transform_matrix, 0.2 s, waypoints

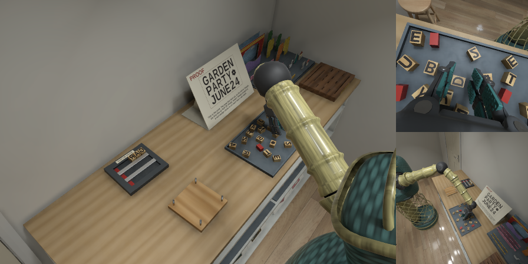R 631 -721 66, -43 -1 -90, -3 100 1, 38. Base. Camera 124 343 1149, 50 -50 -71, -70 -71 1
matrix: -0.903 -0.035 -0.428 0.631 -0.034 0.999 -0.009 -0.721 0.428 0.006 -0.904 0.066; gripper: 0.038
base: 0.000 0.000 0.000

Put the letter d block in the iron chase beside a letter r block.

matrix: -0.903 -0.035 -0.427 0.630 -0.034 0.999 -0.010 -0.722 0.427 0.006 -0.904 0.060
